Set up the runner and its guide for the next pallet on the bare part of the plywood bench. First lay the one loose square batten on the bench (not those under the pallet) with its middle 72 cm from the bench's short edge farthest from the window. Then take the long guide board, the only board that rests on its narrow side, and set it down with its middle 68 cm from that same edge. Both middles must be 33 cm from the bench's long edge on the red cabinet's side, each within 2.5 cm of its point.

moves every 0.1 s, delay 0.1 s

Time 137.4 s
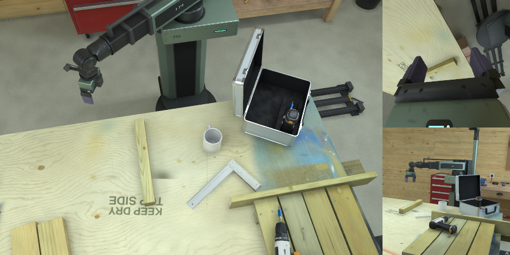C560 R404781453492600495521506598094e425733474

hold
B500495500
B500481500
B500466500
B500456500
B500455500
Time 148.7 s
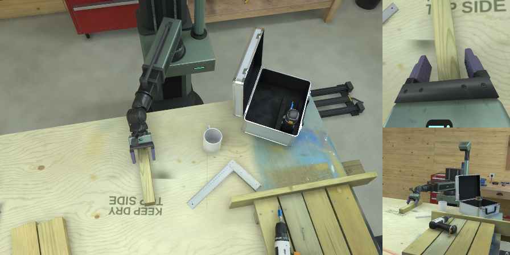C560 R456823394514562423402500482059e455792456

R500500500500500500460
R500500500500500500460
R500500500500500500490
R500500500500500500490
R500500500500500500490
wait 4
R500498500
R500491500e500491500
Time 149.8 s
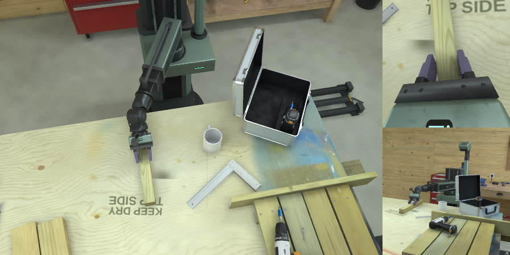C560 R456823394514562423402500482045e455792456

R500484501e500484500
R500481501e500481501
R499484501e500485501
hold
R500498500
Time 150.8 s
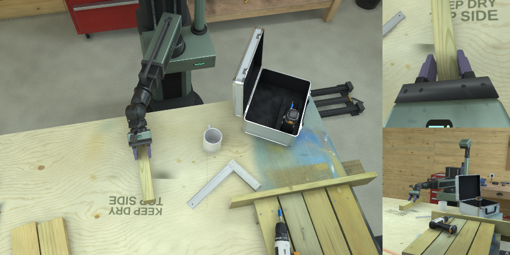C560 R456815393514562423402500482045e455785455

R496500473
R495500468
R496500470
R497499477
R497499484
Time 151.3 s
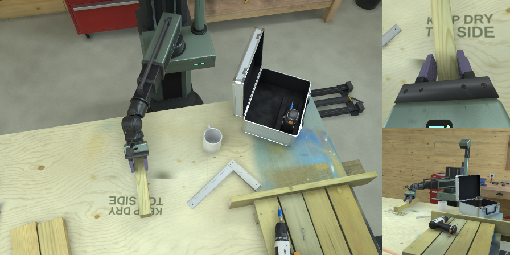C560 R453815378514562423402500482045e452785440

R498500489
R499500494
hold
hold
hold
hold
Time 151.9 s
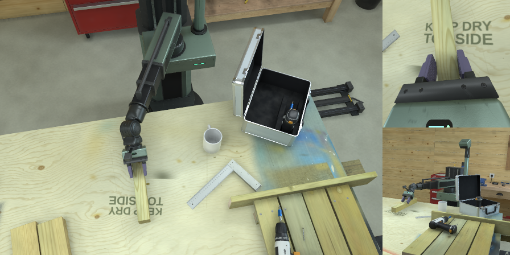C560 R453815375514562423402500482045e452785436

hold
hold
R501500501
hold
R500500501
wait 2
R500502500e500504501
R500509500e500510501
R500516501e500517501
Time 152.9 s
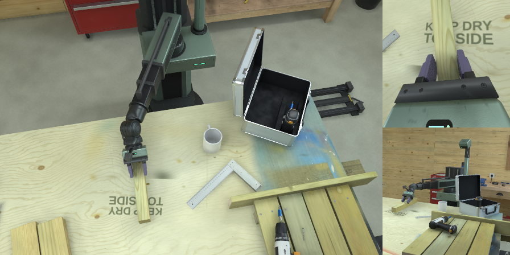C560 R453816375514562423402500482045e452786436

R500519501e500519501
R500515501e500516501
R500507500e500508500
hold
hold
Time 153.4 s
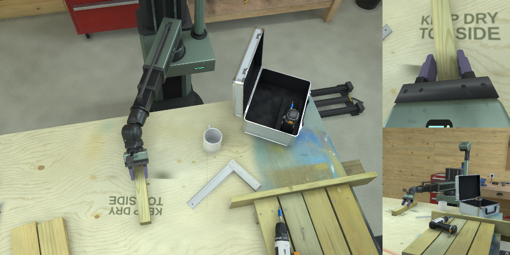C560 R453823375514562423402500482045e452793437

R500501500500500500526
hold
hold
hold
hold
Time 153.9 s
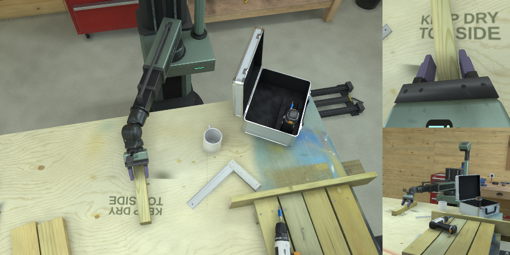C560 R453823375514562423402500482066e452793437

hold
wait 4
R500500499
hold
hold
hold
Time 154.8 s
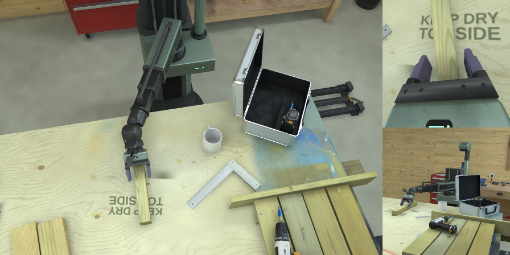C560 R453823375514562423402500482071e452793436

R500497500e500497500
R500491500e500490500
R500482500e500484501
R500477500e500479501
R500476500e500478501
R500479500e500478500
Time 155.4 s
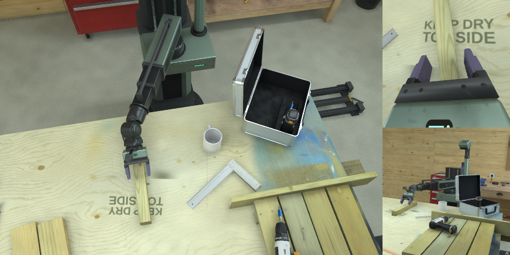C560 R453815375514562423402500482071e452784437

R500486500e500485500
hold
hold
hold
hold
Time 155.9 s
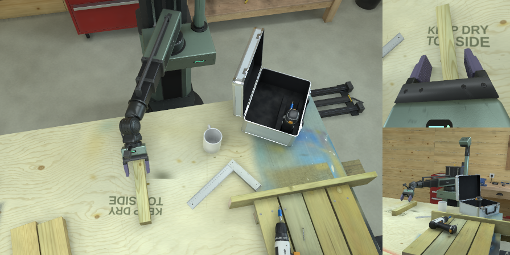C560 R453810375514562423402500482071e452780436

R514500499500496500500
R530499497500492500500
R544498496499488500500
R552497495498485499497
R556496495498483499500
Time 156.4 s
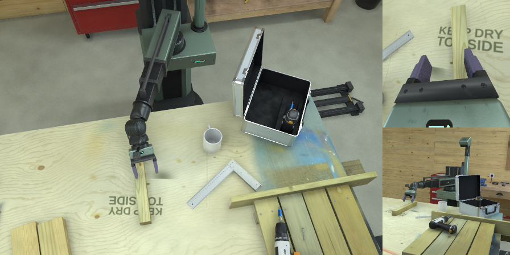C560 R467810373525561425405500468071e461780433

R556496495497483498500
R556494495497483498500
R556494495497483497500
R557493495497483497500
R556493495497483497500
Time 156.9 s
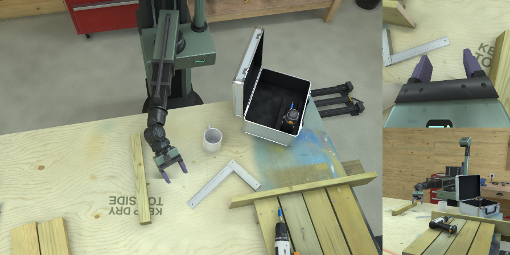C560 R498808369549557434420500440068e477780426

R556493496497483496500
R556493496497483496497
R556494496497483496497
R555495496498484496500
R555495496498484497500
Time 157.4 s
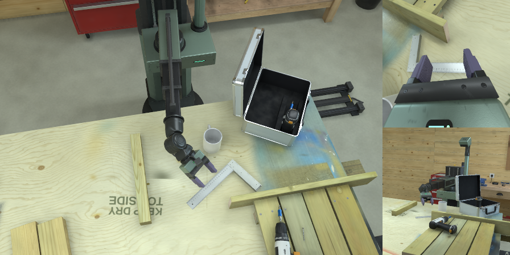C560 R529804366570550450442500419068e494780414

R556496496499483498500
R555497496500483498500
R555498496500483499500
R555499497500483500500
R555499497500483500500
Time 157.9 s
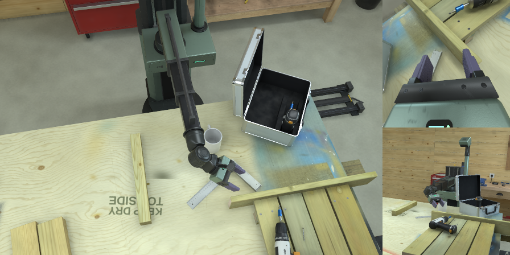C560 R559803364584548473470500405065e515780399

R554499496500483500500
R554499496500484500497
R554499497500484500500
R553499497500484500500
R545499496500486500500
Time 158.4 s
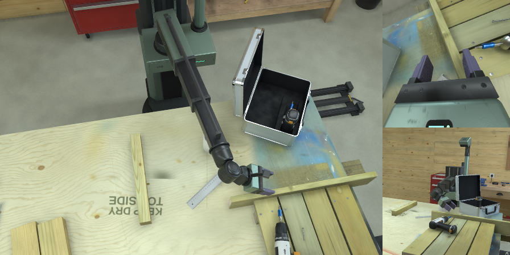C560 R589803361588547500500500400062e540780383

R536499497500488500500
R527499499500491500500
R518499499500494500500
R509499499
hold
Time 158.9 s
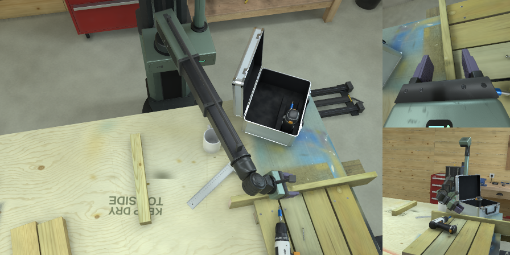C560 R605803360587547516518500402062e553780375

hold
hold
R503505501500500504496
R507511501499500508492
R509514501498500509500
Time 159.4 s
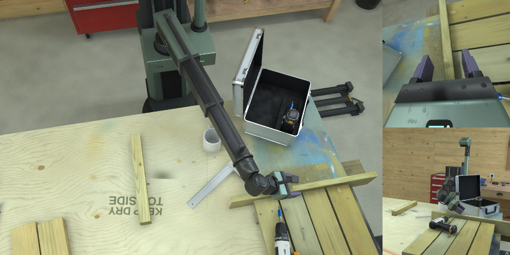C560 R607805360584552516518500402062e556780375

R508513501498500509488
R507511501498500508500
R505508501499500506500
R502504501
R500502500500500502500
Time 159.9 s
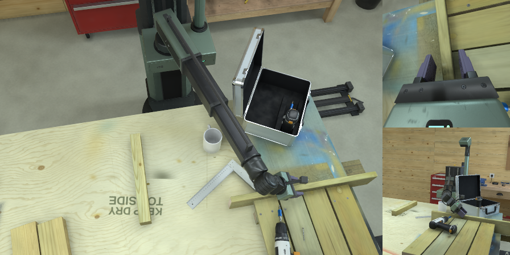C560 R610810360577562515518500402050e562780376

hold
R500500500500500500460
R500499500500500500460
R500500500500500500460
R500500500
R500500500500500500464
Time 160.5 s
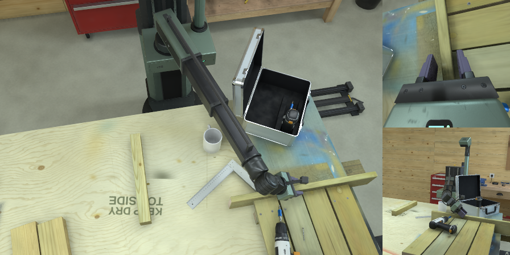C560 R610810360577562515518501402029e562780376

hold
hold
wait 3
R500498500
R500492500e500492501
R500484500e500484500
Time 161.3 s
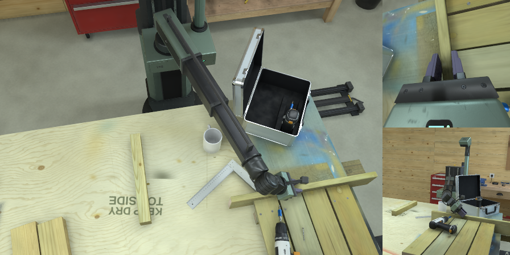C560 R610810360576563514518501402024e562779376

R499476500e498480500
R499471500e497478500
R499469500e497478500
R500471500e497478500
R499471500e497478500
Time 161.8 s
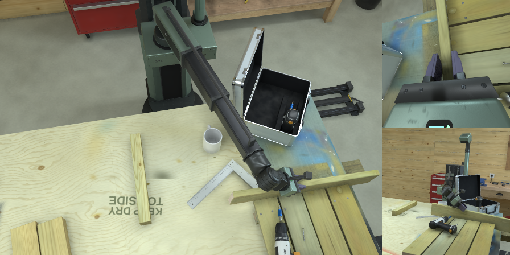C560 R610797360577562514518501402024e562767376

R499471501499500501500e497478500
R499471501e497478501
R500474501500500501500e499478500
R499479500e501479499
R499487500
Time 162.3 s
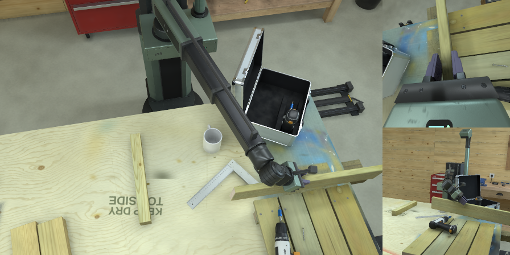C560 R610785360576563514518501402024e562754376

R500494500500500498500
R500499500
hold
R499498501
R498497501
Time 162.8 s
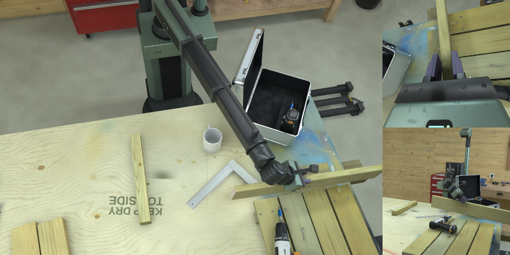C560 R610784360577563514518500402024e562754376

R491497503
R481497506
R470496509500500498500
R462495511500500497500
R455494512501501496500
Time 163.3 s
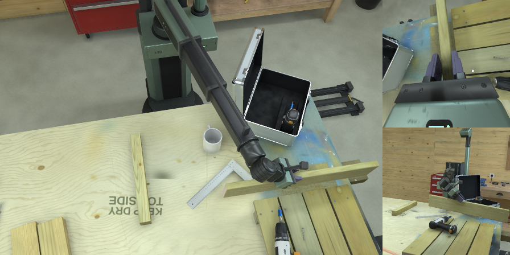C560 R598784364578561514518500402024e550754380

R450493513501501496500
R447494514501503496500
R447495513501505496500
R447495512500507497500
R447497511500508499500
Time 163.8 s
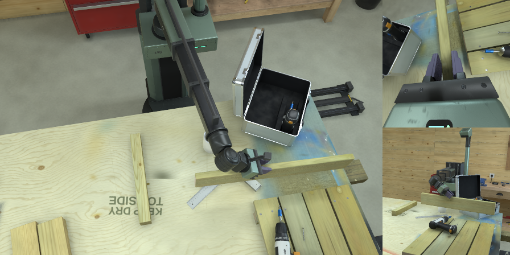C560 R570781371582556509511500401024e523754391

R447498511500510499500
R447498509500513499500
R446498508500515499500
R446498508501516499500
R447498508501517499500
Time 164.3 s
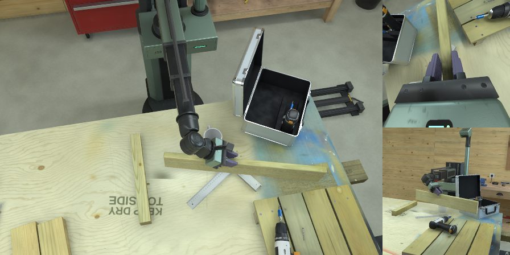C560 R540781377581556486483500401024e497754409

R447498507500517499500
R446498506500517499500
R446498505500517499500
R447498505500517499500
R447498505500517499500
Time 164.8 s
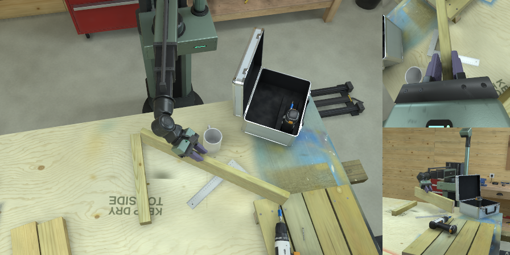C560 R511781381572557459450501413024e476754426

R447498504500518499500
R447498503500518499500
R447498503500517499500
R446499502500517500500
R446500502500518501500
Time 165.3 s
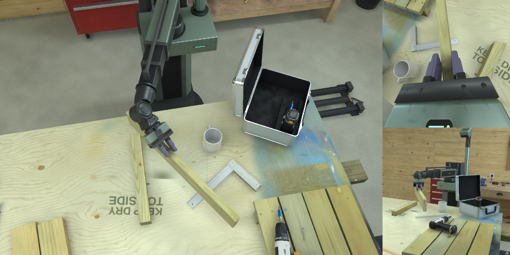C560 R481782384552557437423501437024e460754439

R447501502501517501500
R447501502502517500500
R447502501502517501500
R452501501501515501500
R459499501501513500500
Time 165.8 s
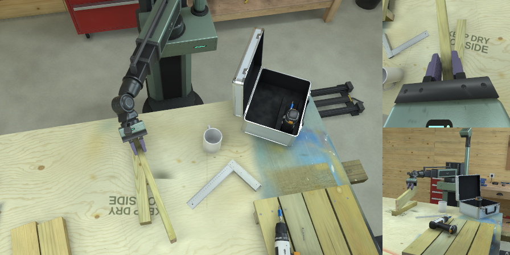C560 R453784386527562426406501467024e447754445

R468498500500510500500
R475498499499508500500
R482499499499505499500
R487499500499504499500
R493498500
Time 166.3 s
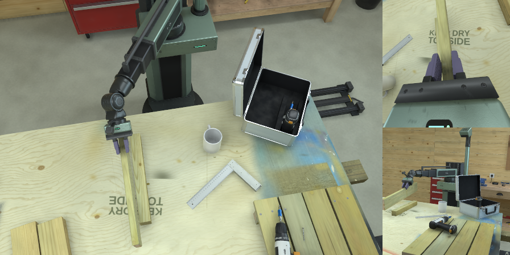C560 R440784386516564424402501481024e441753446

hold
R500498501
R500498501498501500500
hold
hold
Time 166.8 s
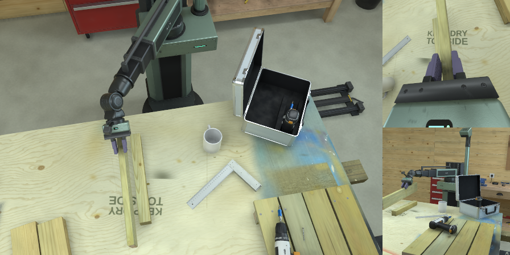C560 R439784386515563424402501482024e441753446

R500499501498499500500
R500502501498500501500e500505502
R500508501e501510502
R500515500e500516500
R500521500e499520500
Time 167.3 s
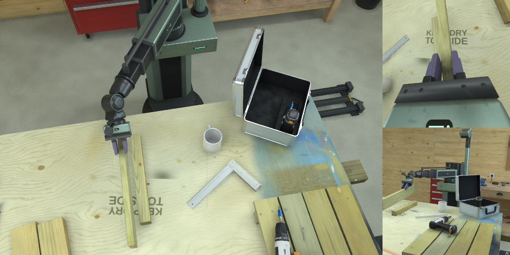C560 R439788386514563424402500481024e441757446

R500527501e500522499
R501525501e500522500
R500523501e499521501
R499522501496500499500e499521502
R500523501e500522501
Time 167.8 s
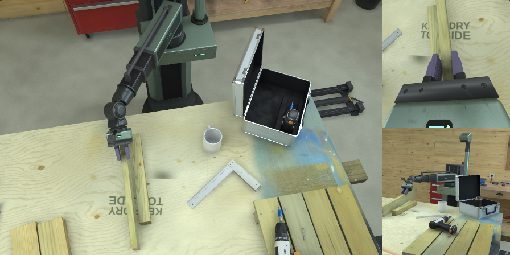C560 R439801386514564424402500482024e441770446

R500523501e500522500
R500524501e500521500
R500519500e500520500
R500510500e500511499
hold
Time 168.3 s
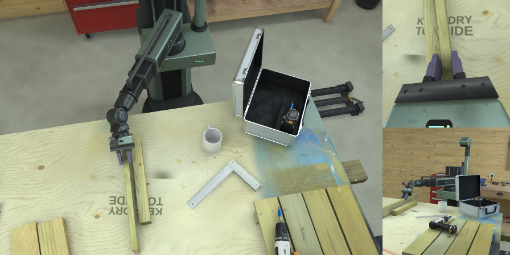C560 R439810386515561422402500482023e441781447

hold
R500502500502500501540
R500502500502500501540
R500502500501500500540
R500502500501500500540
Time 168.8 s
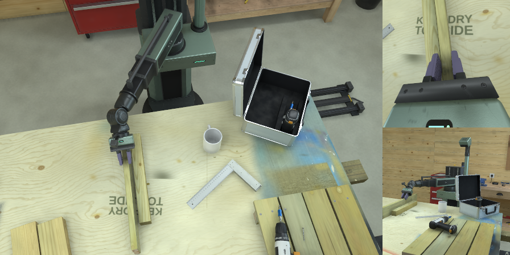C560 R439810386515562423402500481033e441780447

R500502500501500500540
R500501500501500500527
R500500500500500500500
hold
hold
hold
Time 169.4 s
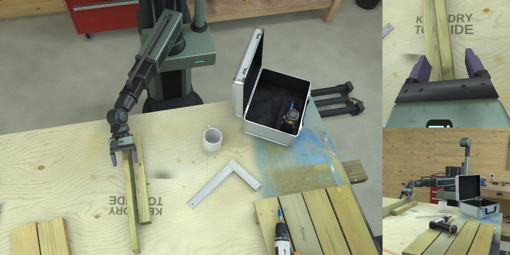C560 R439811386515562423402500481075e441780446

R500499500
R500495500e500495500
R500488500e500488500
R500480500e500482501
R500474500e500478502
R500472500e500478503
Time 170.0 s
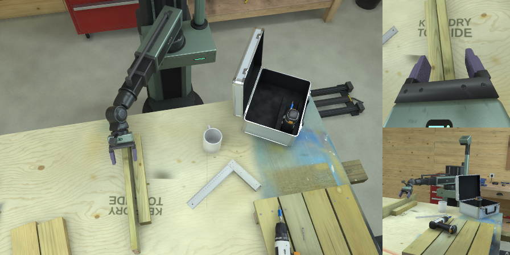C560 R439803386515562423402500481075e441773447

R500473500e500478502
R500474500e500478501
R500475500e500479501
R500475500e500478500
R500474500e500478501
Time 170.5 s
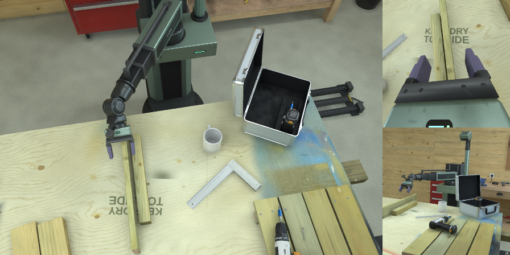C560 R439790386515561422402500481075e441760447

R500474500e500478501
R500478500e500478499
R500484500e501481498
R500492500
hold
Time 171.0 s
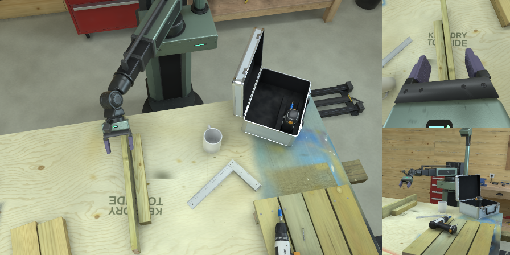C560 R439781386514562423402500481075e441750447

hold
hold
hold
hold
hold
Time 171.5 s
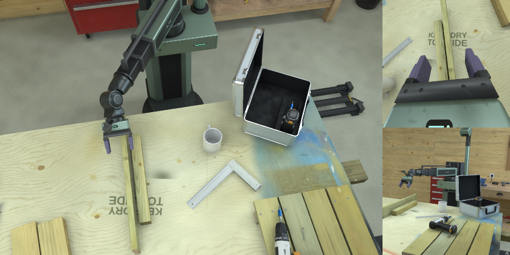C560 R439781386515562423402500481075e441751447

hold
hold
hold
